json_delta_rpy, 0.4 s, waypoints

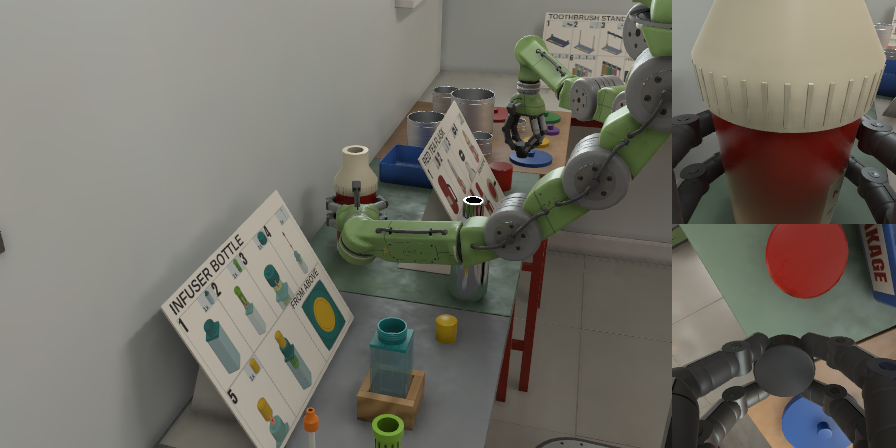R 367 -592 106, 0 0 -100, 93 -38 0, 20, tips 19 -17 146, 18 19 146, -18 18 146, -18 -18 146. L 667 -63 109, 36 -91 -18, -93 -37 0, 84, tips 19 51 146, 18 -49 146, -18 -49 146, -18 50 146. Base. Camera 158 1351 815, 33 -83 -45, -93 -36 -2

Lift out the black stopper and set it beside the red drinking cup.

{"right": {"position": {"x": -24.3, "y": -6.2, "z": -61.0}, "rotation": {"roll": -0.2, "pitch": 0.2, "yaw": 0.0}, "grip": 0.04, "thumb": {"thumb_x": -1.9, "thumb_y": 30.1, "thumb_z": -16.1}, "index": {"index_x": 2.0, "index_y": -44.0, "index_z": -30.0}, "middle": {"middle_x": 2.0, "middle_y": -42.0, "middle_z": -27.0}, "ring": {"ring_x": 2.0, "ring_y": 41.0, "ring_z": -26.0}}, "left": {"position": {"x": 0.0, "y": -0.5, "z": -1.0}, "rotation": {"roll": -0.2, "pitch": 0.0, "yaw": 0.0}, "grip": 0.55, "thumb": {"thumb_x": -0.1, "thumb_y": -42.8, "thumb_z": -8.9}, "index": {"index_x": 1.0, "index_y": 58.1, "index_z": -21.0}, "middle": {"middle_x": 1.0, "middle_y": 60.0, "middle_z": -20.0}, "ring": {"ring_x": 1.0, "ring_y": -61.0, "ring_z": -20.0}}, "base": {"forward": 0.0, "left": -0.1, "turn_left": 0.0}}
